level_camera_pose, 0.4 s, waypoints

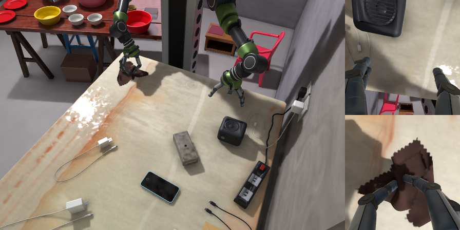R -223 951 1066, -9 94 -34, -99 -7 8, 30, tips 0 -17 146, 12 9 147, -12 50 145. L 258 852 776, 0 100 0, -95 0 33, 126, tips 0 75 145, 12 -74 147, -12 -74 147. Base. Camera 1752, 1 78 62, 100 -1 0
R444738517491594466401493508030t500500500i500500500m500500500 L564713444500600500405500533126t500500500i500500500m500500500 B500500500

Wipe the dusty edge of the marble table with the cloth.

R444739517492594466400495508010t500509500i500491500m500498501
